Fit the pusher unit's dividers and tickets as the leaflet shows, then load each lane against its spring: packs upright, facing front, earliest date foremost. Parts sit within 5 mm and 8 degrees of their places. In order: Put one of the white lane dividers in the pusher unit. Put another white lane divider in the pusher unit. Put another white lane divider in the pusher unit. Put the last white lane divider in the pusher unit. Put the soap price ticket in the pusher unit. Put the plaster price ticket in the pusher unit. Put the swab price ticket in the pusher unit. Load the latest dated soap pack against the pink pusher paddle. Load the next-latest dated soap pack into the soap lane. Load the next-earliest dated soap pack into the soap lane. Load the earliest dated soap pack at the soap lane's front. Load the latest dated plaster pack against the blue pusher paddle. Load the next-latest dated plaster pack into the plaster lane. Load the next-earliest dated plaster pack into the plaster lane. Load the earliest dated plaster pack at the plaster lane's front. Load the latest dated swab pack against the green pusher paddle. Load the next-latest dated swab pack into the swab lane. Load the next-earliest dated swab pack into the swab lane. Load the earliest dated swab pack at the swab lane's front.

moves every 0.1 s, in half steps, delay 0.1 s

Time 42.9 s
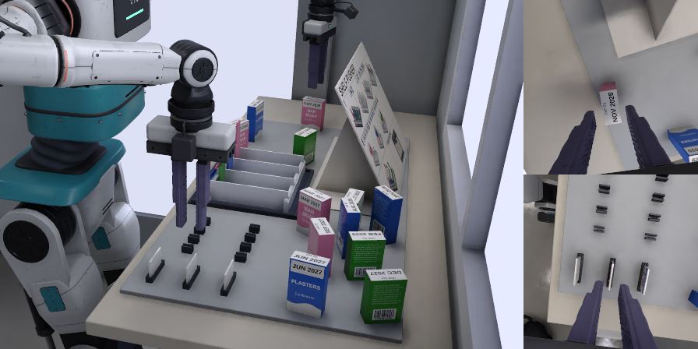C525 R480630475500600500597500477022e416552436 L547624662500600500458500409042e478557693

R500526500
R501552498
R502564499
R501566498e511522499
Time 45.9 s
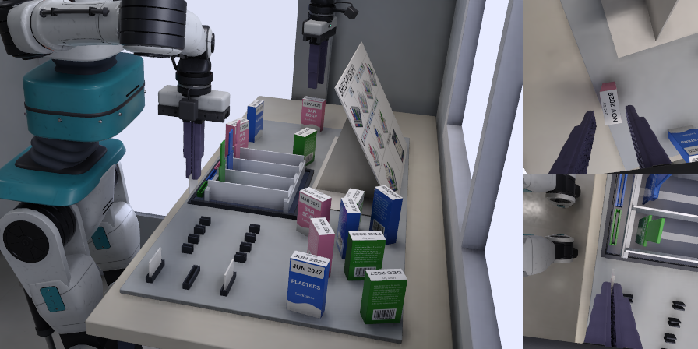C525 R476636538500600499597500478002e468546465 L547624662500600500458500409042e478557693

R520500627
R527500625
R531500624
R532500621
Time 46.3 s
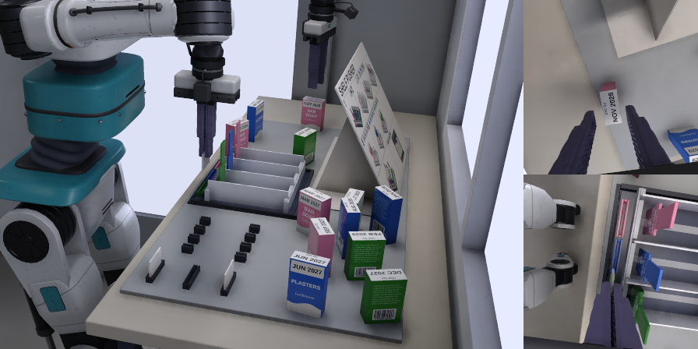C525 R480636566499600499597500477002e482548491 L547624662500600500458500409042e478557693

R532504608
R523520576
R515532540
R508524515
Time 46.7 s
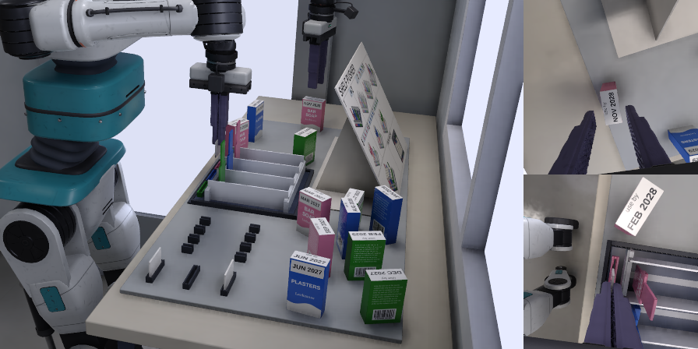C525 R486639586499600499597500477002e486552513 L547624662500600500458500409042e478557693

R505508504
hold
hold
R500510500
R500522500
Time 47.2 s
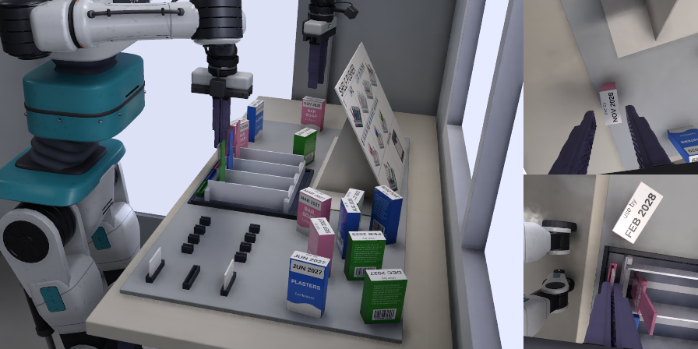C525 R487641587500600500597500477002e486554515 L547624662500600500458500409042e478557693

R500522500
R502518499
R502520499
R500520500
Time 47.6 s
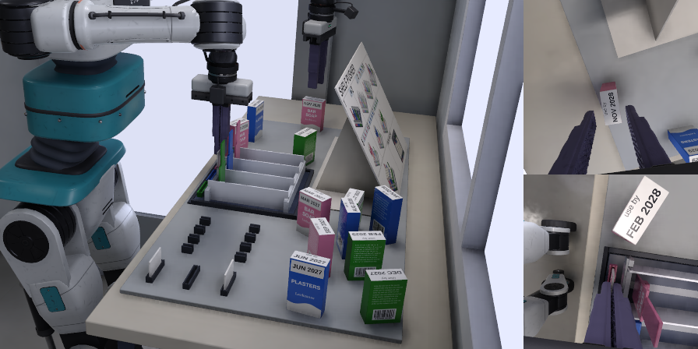C525 R487646587500600500597500477002e486556515 L547624662500600500458500409042e478557693

R500512500
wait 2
R500502500500500500510
R500502500500500500509
hold
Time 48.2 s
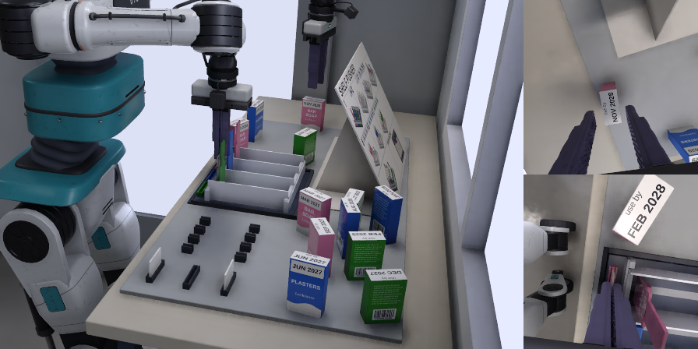C525 R487648587500600500597500477002e487558516 L547624662500600500458500409042e478557693

hold
hold
hold
R502486499
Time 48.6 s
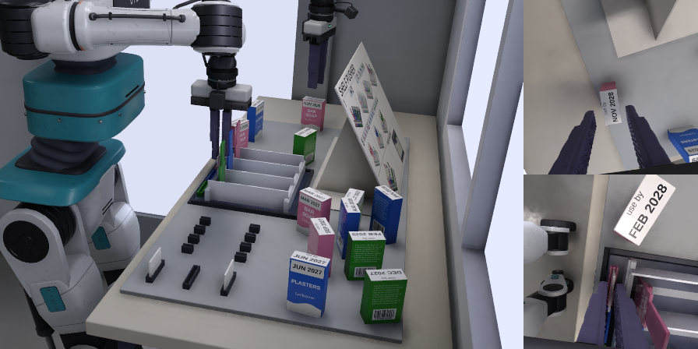C525 R486648587500600500597500477010e487558516 L547624662500600500458500409042e478557693

R502458494
R497432476500500500511
R487420448e493444446
R480432421
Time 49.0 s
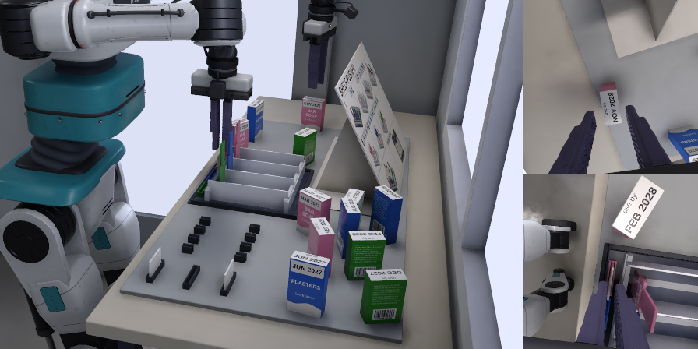C525 R486640585500600500597500477011e486553512 L547624662500600500458500409042e478557693

R476462399
R475486388
R473498383
R473500383
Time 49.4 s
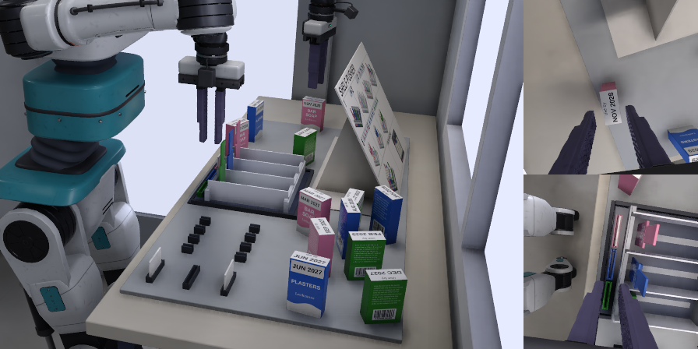C525 R481630564500600500597500477022e482545491 L547624662500600500458500409042e478557693

R477502382
R484502380e428498393
R490502380e414500392
R499502380e403510400
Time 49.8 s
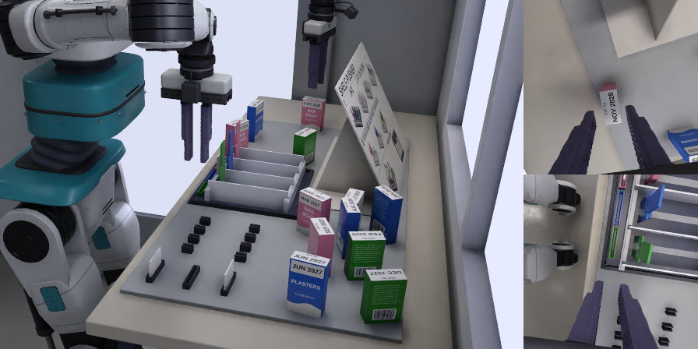C525 R476629538500600500597500477022e468544465 L547624662500600500458500409042e478557693

R509502380e397516412
R520502381e397516427
R527502383
R537502386
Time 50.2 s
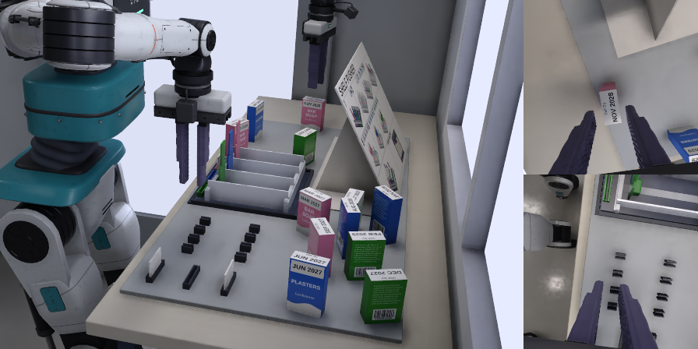C525 R477629512500600501597500477022e444547445 L547624662500600500458500409042e478558693

R546502389
R554502391
R559500397
R553500409
